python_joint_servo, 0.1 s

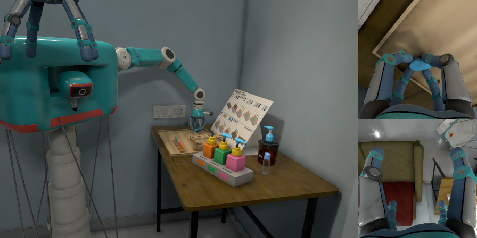R joints 110 63 -83 71 -68 106 123, 513 -319 1216, 0 0 -100, 0 100 0, 126, tips 0 -73 123, 72 0 123, 0 72 123, -72 0 123. L joints 21 96 -78 67 -50 42 -82, 216 746 776, 1 0 -100, 75 -66 0, 25, tips 0 19 123, 20 0 123, 0 -19 123, -21 0 123. Torso joints 459. Base. Camera 895 -562 1222, -51 82 -26, 84 53 3
right.servo_j([1.926, 1.107, -1.441, 1.241, -1.185, 1.845, 2.146])
right.gripper.move(0.126)
right.move_thumb(0.000, -0.073, 0.123)
right.move_index(0.072, 0.000, 0.123)
right.move_middle(0.000, 0.072, 0.123)
right.move_ring(-0.072, 0.000, 0.123)
left.servo_j([0.368, 1.673, -1.355, 1.172, -0.869, 0.733, -1.431])
left.gripper.move(0.025)
left.move_thumb(0.000, 0.019, 0.123)
left.move_index(0.020, 0.000, 0.123)
left.move_middle(0.000, -0.019, 0.123)
left.move_ring(-0.021, 0.000, 0.123)
torso.move(0.459)
base.move(0.000, 0.000, 0.000)

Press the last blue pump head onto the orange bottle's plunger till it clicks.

left.servo_j([0.368, 1.673, -1.355, 1.171, -0.869, 0.733, -1.432])
left.gripper.move(0.024)
left.move_thumb(0.000, 0.020, 0.123)
left.move_index(0.016, 0.000, 0.123)
left.move_middle(0.000, -0.018, 0.123)
left.move_ring(-0.022, 0.000, 0.124)
